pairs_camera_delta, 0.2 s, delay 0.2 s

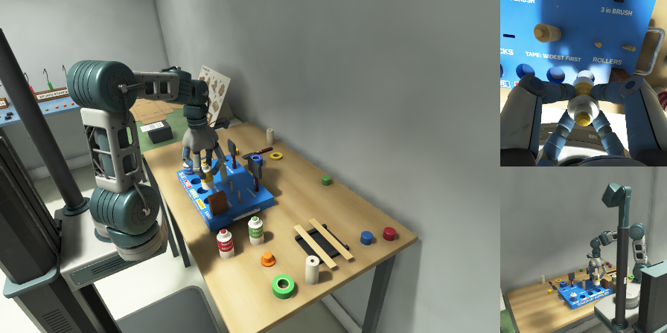R -145 12 968, 6 85 53, -18 53 -83, 36, tips 0 -28 155, 27 0 156, 0 27 157, -27 0 156. Base. Camera 676, -8 -84 -53

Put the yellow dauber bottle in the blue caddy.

position x=+0 y=+40 z=+19 rotation rx=-0.1 ry=+1.4 rz=+0.7 grip=-15 thumb thumb_x=+0 thumb_y=+10 thumb_z=-4 index index_x=-16 index_y=+0 index_z=-7 middle middle_x=+0 middle_y=-19 middle_z=-9 ring ring_x=+18 ring_y=+0 ring_z=-8 | base forward=+0 left=+0 turn_left=+0.0
